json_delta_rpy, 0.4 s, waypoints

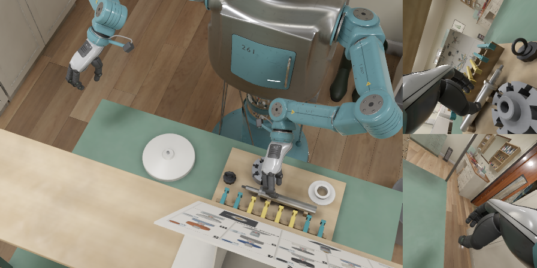R 432 -426 231, 7 -5 -100, 84 -54 8, 35, tips 15 22 125, 21 72 126, 4 72 126. L 474 167 69, 33 33 -88, -94 9 -32, 35, tips 15 -22 124, 21 -72 126, 4 -72 126. Base. Camera 1098 232 1400, -46 -21 -86, -38 92 -2

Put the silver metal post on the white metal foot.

{"right": {"position": {"x": 0.1, "y": 0.4, "z": -0.2}, "grip": 0.37, "thumb": {"thumb_x": 0.1, "thumb_y": -0.4, "thumb_z": 0.1}, "index": {"index_x": 0.0, "index_y": 0.2, "index_z": 0.0}, "middle": {"middle_x": 0.0, "middle_y": 0.2, "middle_z": 0.1}}, "left": {"position": {"x": 11.9, "y": 12.2, "z": -32.4}, "rotation": {"roll": 0.0, "pitch": -0.1, "yaw": -0.4}, "thumb": {"thumb_x": -0.1, "thumb_y": 0.3, "thumb_z": 0.0}, "index": {"index_x": 0.0, "index_y": -0.2, "index_z": 0.0}, "middle": {"middle_x": 0.0, "middle_y": 0.1, "middle_z": 0.0}}, "base": {"forward": 0.0, "left": 0.1, "turn_left": 0.0}}
